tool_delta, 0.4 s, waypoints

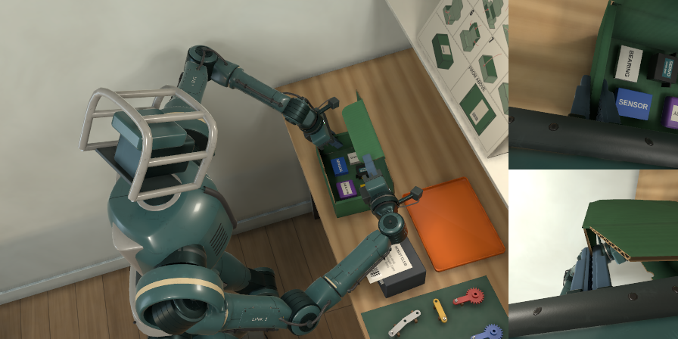R 77 1385 1001, -18 0 98, 25 97 5, 2. L 4 1550 1197, 50 86 9, 18 0 -98, 9. Base. Camera 1591, -13 80 58, 99 16 0

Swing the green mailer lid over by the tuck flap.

R505525500499499439498 L500500500500500501491 B500500500
